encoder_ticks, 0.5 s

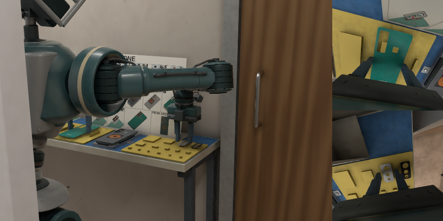R joints 89 44 -101 93 -91 78 -133, 492 -221 29, 0 0 -100, 4 -100 0, 36. L joints 87 48 -100 107 -96 79 -120, 439 206 23, 0 0 -100, 1 -100 0, 79. Torso joints 393. Base. Camera -867 -924 527, 84 48 -25, 49 -87 -1
3061,2552,895,3111,1008,2933,534,36,3037,2597,908,3261,959,2945,677,79,393,0,0,2048

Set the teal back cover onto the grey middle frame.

3061,2552,895,3111,1008,2933,533,36,3054,2497,935,3248,983,2981,759,77,393,0,0,2048
